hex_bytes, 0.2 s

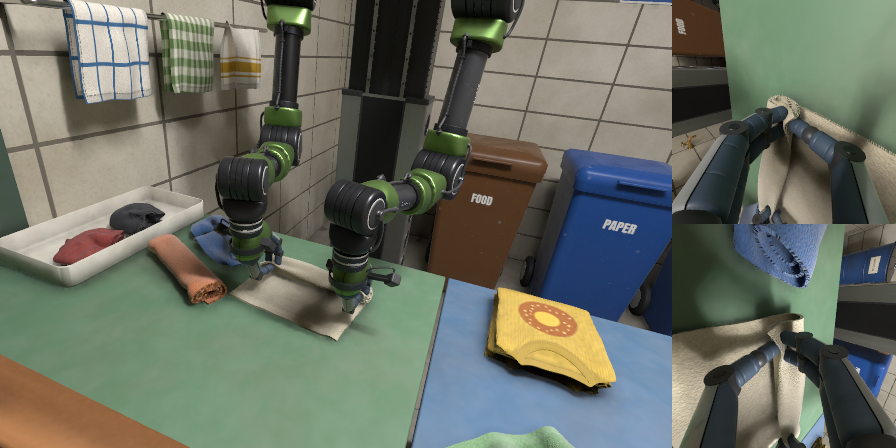R -104 435 706, 24 75 61, 27 -66 70, 1, tips 0 -14 145, 12 4 147, -12 5 147. L 83 437 624, 24 75 61, -28 66 -70, 1, tips 0 14 144, 12 -4 147, -12 -4 147. Base. Camera 1273, 4 43 90, 100 -8 0

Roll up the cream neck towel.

8018168007BE81180FFFF8008008008008008008008008007FF7FF805800800800FFF800800800800800800800800800800800800
